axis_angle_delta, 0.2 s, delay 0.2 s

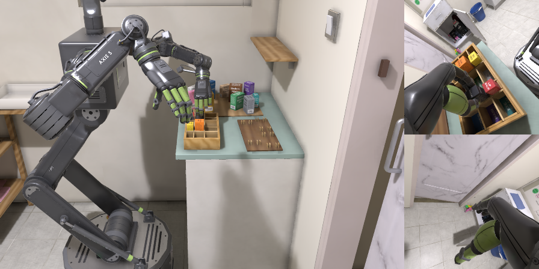R 318 -443 344, -1 -1 -100, 79 -62 0, 96, tips 15 -12 123, 21 106 124, 4 106 125, -13 107 122, -28 104 102. L 396 153 88, 4 1 -100, 7 100 1, 17, tips 16 -30 124, 21 -62 125, 6 -62 125, -10 -40 66, -21 -39 59. Base. Camera 384 -1304 708, 1 89 -45, 100 -2 0

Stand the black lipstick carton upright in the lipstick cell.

right position: 0.0 0.0 0.0; rotation: 0.14 -0.99 0.01 0.1; thumb: 0.0 0.0 0.0
left position: 0.0 0.0 -0.7; rotation: 0.18 -0.98 -0.02 0.2; gripper: 1.6; thumb: 0.1 0.0 0.0; index: 0.0 0.0 0.1; middle: 0.0 0.1 0.0; ring: 0.0 0.0 0.0; little: 0.1 0.0 -0.1
